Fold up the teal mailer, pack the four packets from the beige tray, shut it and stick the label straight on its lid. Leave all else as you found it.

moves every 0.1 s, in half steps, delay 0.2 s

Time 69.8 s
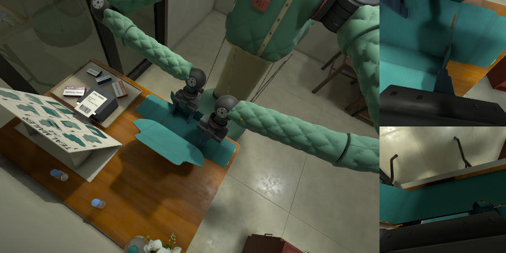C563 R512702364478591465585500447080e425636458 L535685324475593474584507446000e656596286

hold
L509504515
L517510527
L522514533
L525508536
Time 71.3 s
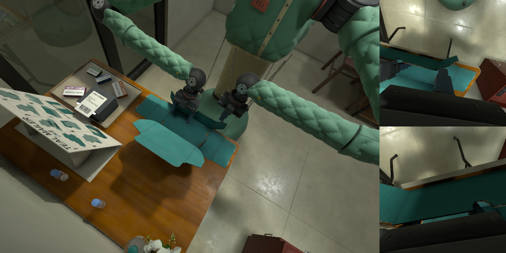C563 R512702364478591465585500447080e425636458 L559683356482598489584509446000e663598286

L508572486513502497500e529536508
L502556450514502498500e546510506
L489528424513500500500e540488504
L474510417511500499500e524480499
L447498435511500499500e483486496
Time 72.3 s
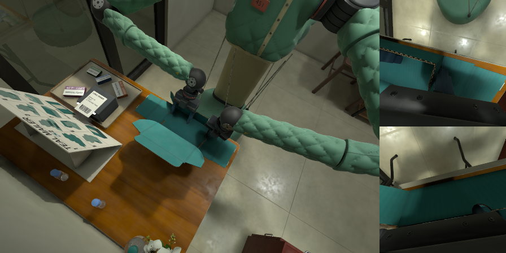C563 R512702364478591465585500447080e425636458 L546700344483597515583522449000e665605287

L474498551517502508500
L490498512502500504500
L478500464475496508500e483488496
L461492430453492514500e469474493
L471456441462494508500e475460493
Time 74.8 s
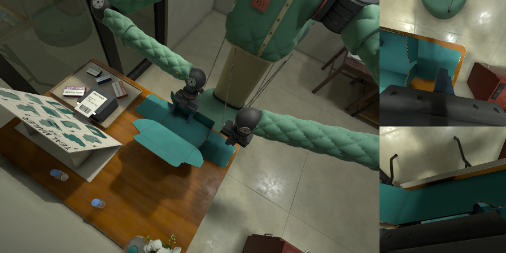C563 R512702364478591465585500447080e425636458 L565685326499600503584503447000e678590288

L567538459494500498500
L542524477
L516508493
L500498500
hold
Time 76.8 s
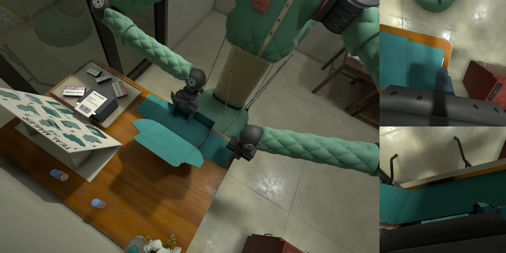C563 R512702364478591465585500447080e425636459 L575703318502600499584498446000e685597290

L484470513504500508500
L484468513507500511500
L486470512505500509500
L492474507503500505500
L511498493e513498503
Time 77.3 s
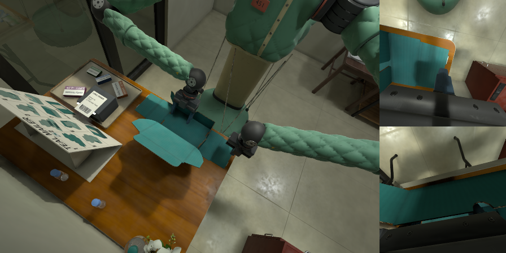C563 R512702364478591465585500447080e425636458 L572696320498600501584503446000e686596290

L532524479e528502507
L529542483
L512542494500500503500
L493526505505500509500
L484502510510500516500
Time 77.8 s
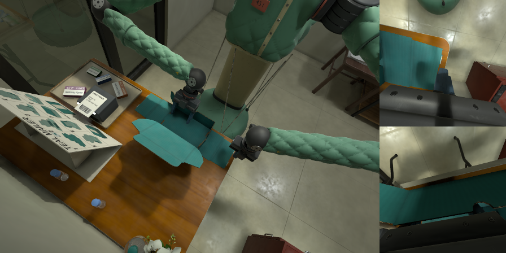C563 R512702364478591465585500447080e425636458 L576700318496600503584505446000e691596291

L483484515515500523500
L483476515520500529500
L479474516520500532500e546508516
L474478520521500535500e534510515
L470496522520500532500e523526513
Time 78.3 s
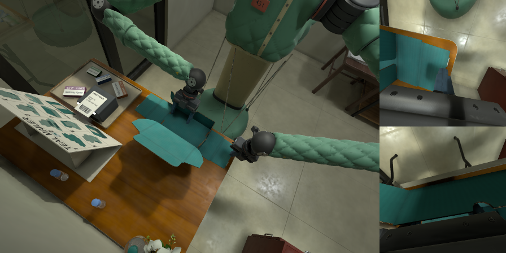C563 R512702364478591465585500447080e425636458 L572699320477596515581527448000e699600294

L468512520519500531500e516540513
L471516520514500521500e501536506
L477506515507500511500e487518497
L480482515500500500500
L482460513495500493500
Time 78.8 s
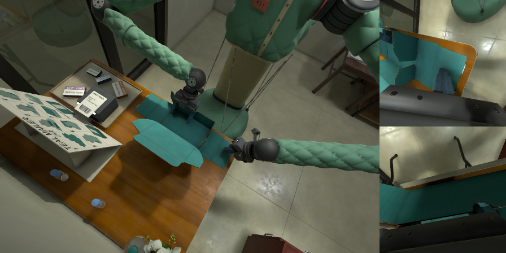C563 R512702364478591465585500447080e425636458 L564700325455585529571553454000e705606298

L475444518492500488500
L471444520490500484500
L479462514492500488500
L492486507
hold
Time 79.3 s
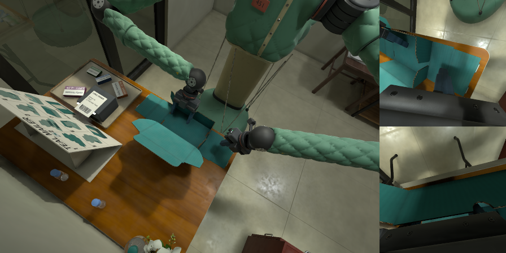C563 R512702364478591465585500447080e425636458 L558689329463590524575545451000e697602294

hold
L528506479491500485500e494482495
L555514454481500469500e488470493
L564516443476500463500e486470492
L563520448476500463500e476478491
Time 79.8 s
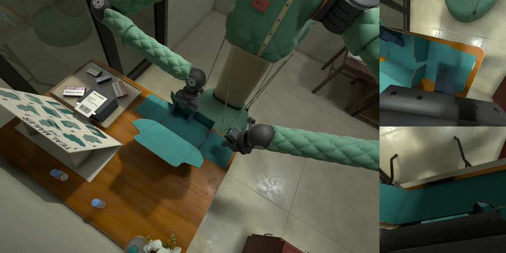C563 R512702364478591465585500447080e425636458 L562690326470593520578536449000e695599293

L552530457475500461500e456482485
L537540470475500464500e435492481
L516536487485500477500
L503526500
L499522504
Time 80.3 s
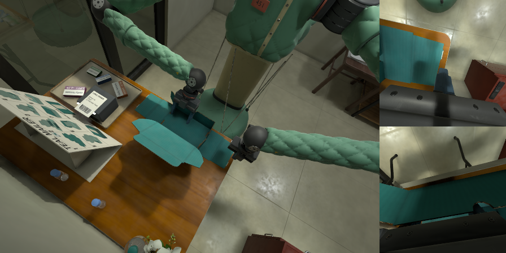C563 R512702364478591465585500447080e425636458 L574698315501600499584499446000e688593290

L500516503
L502510501
L499504502
L493500505
L491500508
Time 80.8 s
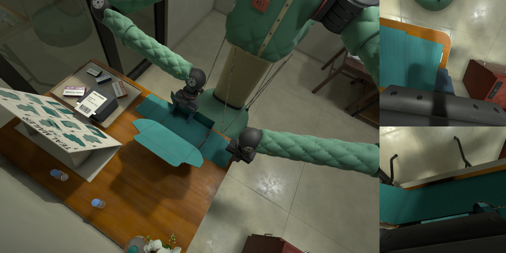C563 R512702364478591465585500447080e425636458 L574703315503600498584497446000e684596289

L490500510502500501500
L490500510502500504500
L490498510503500505500
L491496508503500505500
L491492508
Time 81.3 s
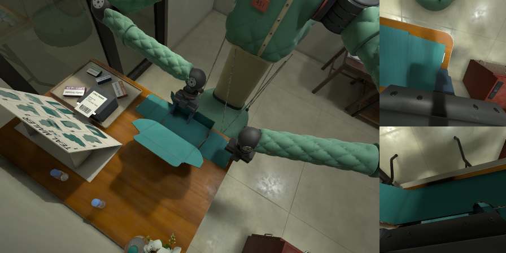C563 R512702364478591465585500447080e425636458 L573703316502600499584497446000e683597289

L491486508
L490480510
L488474511
L486470511505500507500
L484470513507500511500e506494502
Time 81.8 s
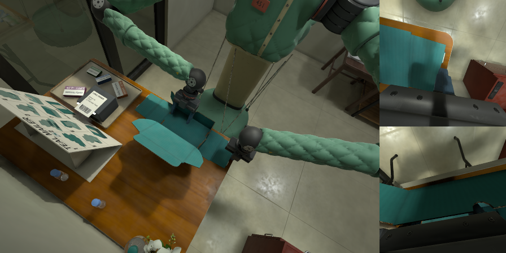C563 R512702364478591465585500447080e425636459 L573701316502600499584498446000e684596289

L480470515e501490498
L483474515504502508500
L502494501
L524514486
L528528484503500503500
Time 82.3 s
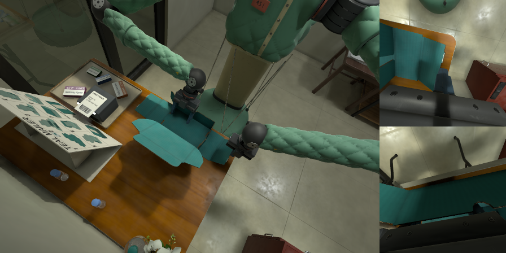C563 R512702364478591465585500447080e425636459 L571694317497600502584503446000e686593290

L519530492
L507520498
hold
hold
hold
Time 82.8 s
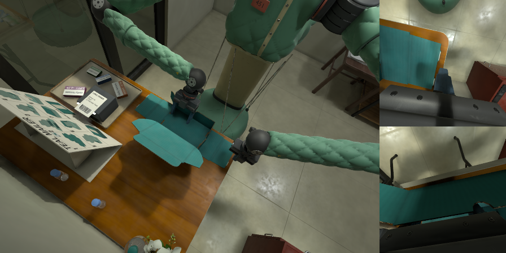C563 R512702364478591465585500447080e425637458 L575700315496600503584506446000e692596291

hold
L497510503
L493520502e478510495
L489516507500500503500e481506495
L484504510502500507500e488510498
L490496510503500505500e497510500
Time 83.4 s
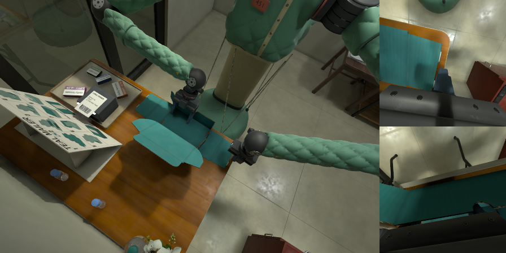C563 R512702364478591465585500447080e425636458 L574703315495600503584506446000e690597291

L496492505505500507500e506504502
L495486506507500513500
L491480508514500521500
L488476511517500527500
L484476513519500531500
